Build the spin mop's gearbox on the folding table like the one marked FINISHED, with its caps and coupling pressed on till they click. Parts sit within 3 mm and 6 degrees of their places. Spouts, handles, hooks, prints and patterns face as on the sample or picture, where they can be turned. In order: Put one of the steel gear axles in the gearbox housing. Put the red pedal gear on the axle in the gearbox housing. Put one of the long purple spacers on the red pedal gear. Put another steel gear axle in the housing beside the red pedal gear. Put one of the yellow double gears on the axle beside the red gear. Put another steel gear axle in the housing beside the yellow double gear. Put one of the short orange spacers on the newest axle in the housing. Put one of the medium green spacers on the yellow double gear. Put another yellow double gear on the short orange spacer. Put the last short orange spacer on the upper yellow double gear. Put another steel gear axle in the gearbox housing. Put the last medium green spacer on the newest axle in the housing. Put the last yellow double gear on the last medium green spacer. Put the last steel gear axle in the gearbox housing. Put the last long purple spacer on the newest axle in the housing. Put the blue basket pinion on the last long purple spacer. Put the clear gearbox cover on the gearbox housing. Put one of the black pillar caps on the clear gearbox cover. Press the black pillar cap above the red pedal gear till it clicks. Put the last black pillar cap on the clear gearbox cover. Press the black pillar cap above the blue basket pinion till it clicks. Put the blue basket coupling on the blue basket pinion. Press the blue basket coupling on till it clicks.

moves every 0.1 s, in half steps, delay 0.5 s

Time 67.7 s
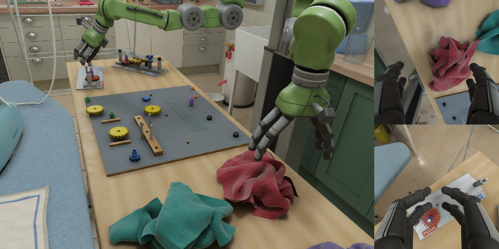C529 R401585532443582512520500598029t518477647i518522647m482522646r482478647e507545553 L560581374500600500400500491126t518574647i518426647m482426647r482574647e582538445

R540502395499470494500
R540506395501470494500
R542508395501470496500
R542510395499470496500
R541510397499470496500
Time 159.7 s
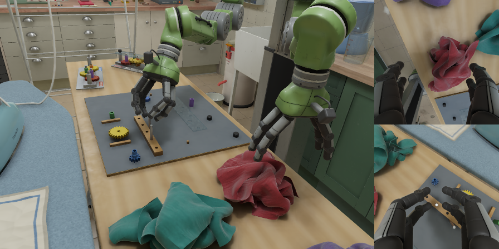C529 R481585414473581449411500546022t518481646i518519647m482519647r482481647e529546517 L560581373500600500400500491126t518574647i518426647m482426647r482574647e582538445

hold
R501498506
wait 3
R500504502e498490502
R500512502e498494502
R502520502
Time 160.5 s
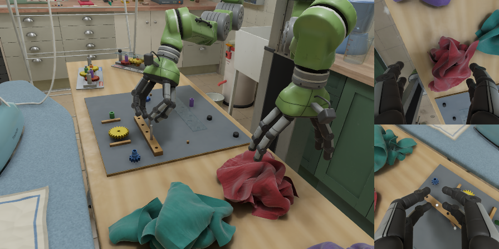C529 R481585415473581449411500546022t518481646i518519647m482519647r482481647e529547517 L560581374500600500400500491126t518574647i518426647m482426647r482574647e582538445

R501526504
R502522502
R501520504
R502514502
R502506502
hold
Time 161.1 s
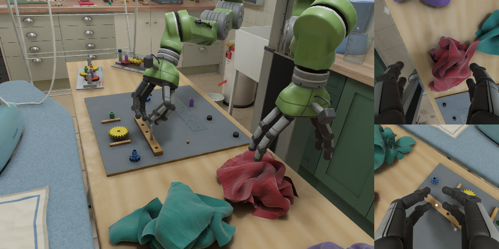C529 R481589415473581449411500546022t518481646i518519647m482519647r482481647e529547517 L560581374500600500400500491126t518574647i518426647m482426647r482574647e582537445

hold
Rt500502500i500496500m500497500r500503500
Rt500504500i500494500m500495500r500505500
Rt500504500i500494500m500495500r500505500
Rt500504500i500494500m500495500r500505500
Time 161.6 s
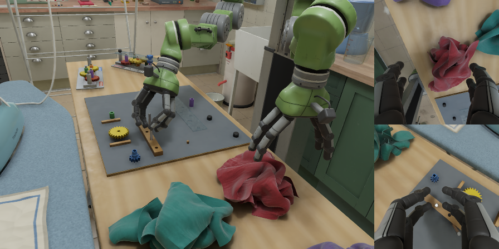C529 R481593415473581449411500546022t518481646i518519647m482519647r482481647e529548518 L560581373500600500400500491126t518574647i518426647m482426647r482574647e582537445

Rt500504500i500494500m500495500r500505500
Rt500504500i500494499m500495500r500505500
Rt500504500i500494499m500495500r500505500
Rt500504501i500495500m500495500r500503500
Rt500504500m500500499r500500499
Rt500505500m500500499
